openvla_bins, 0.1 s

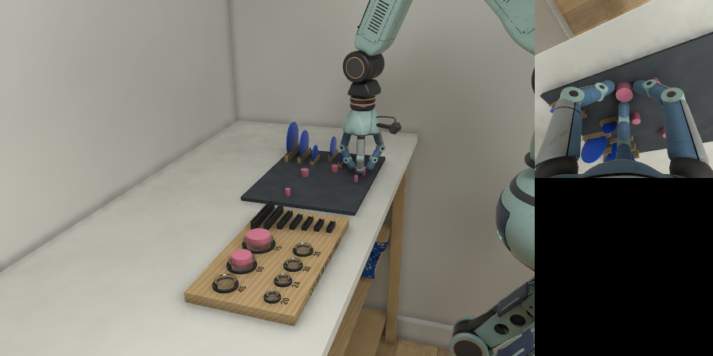R 234 -28 1298, 4 92 38, -95 16 -27, 31, tips 0 -24 147, 20 12 147, -20 12 146. Base. Camera 504, -4 -92 -38

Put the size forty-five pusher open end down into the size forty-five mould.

128 128 128 128 128 128 44 128 133 128 124 125 128 131 126 128 128 128 128
